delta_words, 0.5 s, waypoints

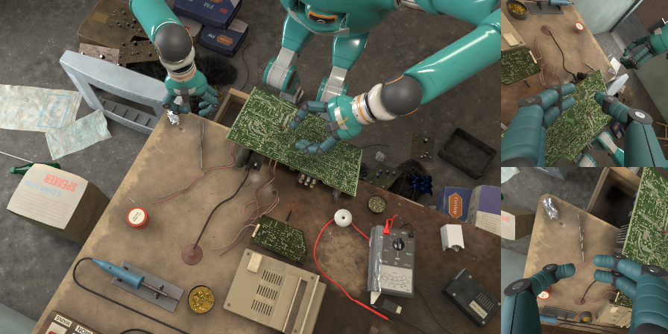R -142 910 528, 5 100 -8, 100 -5 6, 23, tips 0 -21 129, 12 20 130, -12 20 130. L 104 841 433, -72 69 2, -39 -43 81, 28, tips 0 23 146, 12 -22 147, -12 -22 147. Camera 1766, -1 92 39, 100 1 0

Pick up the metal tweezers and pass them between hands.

R right 2 down 118 away 2 tipaway 2 tipleft 2t500500500i500500500m500500500 L left 2 near 1 tipaway 0 open 1t500500500i500500499m500500499
